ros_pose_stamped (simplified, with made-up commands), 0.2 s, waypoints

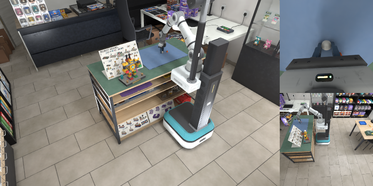R 641 -46 21, 0 0 -100, 40 -92 0, 32. Base. Camera -994 1189 1120, 66 -36 -65, -51 -86 -4
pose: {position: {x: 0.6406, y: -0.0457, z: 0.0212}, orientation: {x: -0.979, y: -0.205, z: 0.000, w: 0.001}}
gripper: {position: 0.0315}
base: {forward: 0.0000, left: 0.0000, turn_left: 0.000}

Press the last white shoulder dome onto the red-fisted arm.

pose: {position: {x: 0.6399, y: -0.0453, z: 0.0289}, orientation: {x: -0.978, y: -0.207, z: 0.000, w: 0.001}}
gripper: {position: 0.0003}
base: {forward: -0.0005, left: 0.0001, turn_left: 0.000}
